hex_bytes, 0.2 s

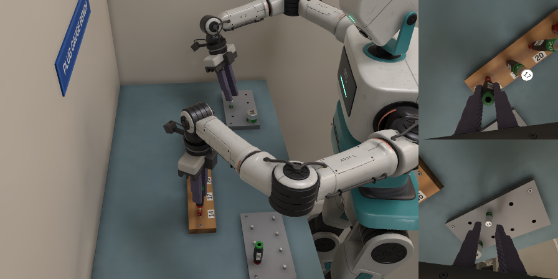R 76 917 1331, 28 94 -20, 57 0 82, 27. L -29 891 827, 0 100 0, 43 0 90, 19. Base. Camera 991, 0 65 76, 100 0 0

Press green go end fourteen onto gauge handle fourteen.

8457FD8CA800800800C998087F9852800800800EE3800800800
